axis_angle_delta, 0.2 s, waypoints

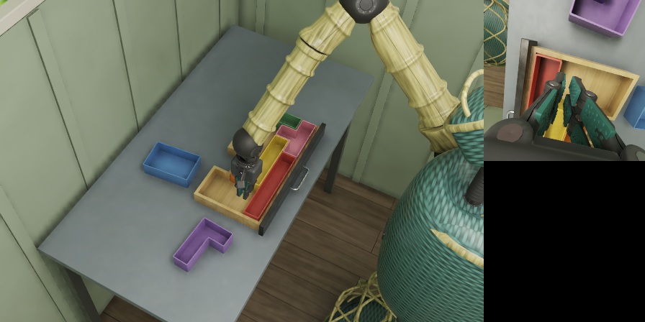R 627 -40 133, 1 0 -100, 99 -11 1, 9. Camera 270 865 1553, 23 -56 -80, -91 -41 2

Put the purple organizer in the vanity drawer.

position: 3.1 6.4 0.0; rotation: 0.14 -0.06 -0.99 0.9; gripper: 1.0
